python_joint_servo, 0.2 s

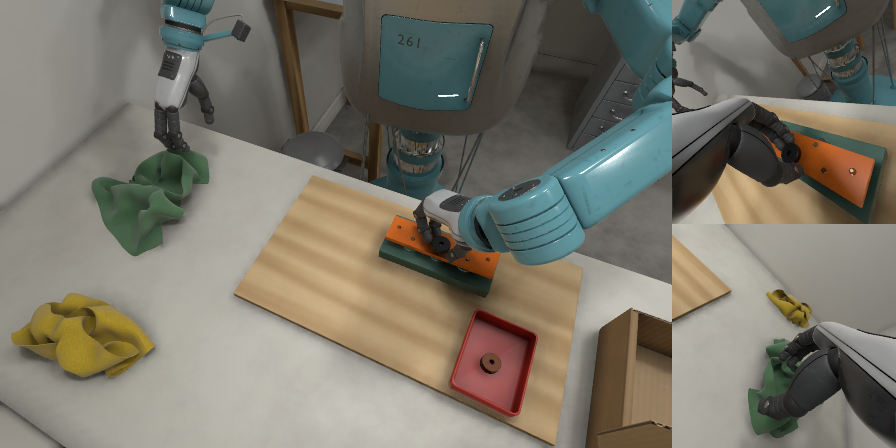R joints 98 91 -83 136 62 -75 60, 420 -373 129, -1 -2 -100, 98 -20 -1, 60, tips 15 9 125, 21 84 125, 4 84 126. L joints 99 18 -95 61 129 -86 -93, 517 78 79, 0 1 -100, 68 73 1, 28, tips 15 -24 125, 24 -67 125, 7 -68 125. Torso joints 266. Base. Camera 852 29 592, -53 -19 -83, -27 96 -5
right.servo_j([1.703, 1.587, -1.452, 2.382, 1.079, -1.306, 1.053])
right.gripper.move(0.060)
right.move_thumb(0.015, 0.009, 0.125)
right.move_index(0.021, 0.084, 0.125)
right.move_middle(0.004, 0.084, 0.126)
left.servo_j([1.726, 0.319, -1.667, 1.059, 2.249, -1.507, -1.627])
left.gripper.move(0.028)
left.move_thumb(0.015, -0.024, 0.125)
left.move_index(0.024, -0.067, 0.125)
left.move_middle(0.007, -0.068, 0.125)
torso.move(0.266)
base.move(0.000, 0.000, 0.000)

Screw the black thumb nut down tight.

right.servo_j([1.704, 1.588, -1.451, 2.382, 1.081, -1.308, 1.051])
right.gripper.move(0.061)
right.move_thumb(0.015, 0.008, 0.125)
right.move_index(0.021, 0.085, 0.125)
right.move_middle(0.004, 0.085, 0.126)
left.servo_j([1.764, 0.520, -1.713, 1.384, 2.197, -1.119, -1.128])
left.gripper.move(0.033)
left.move_thumb(0.015, -0.022, 0.125)
left.move_index(0.024, -0.070, 0.125)
left.move_middle(0.007, -0.070, 0.125)
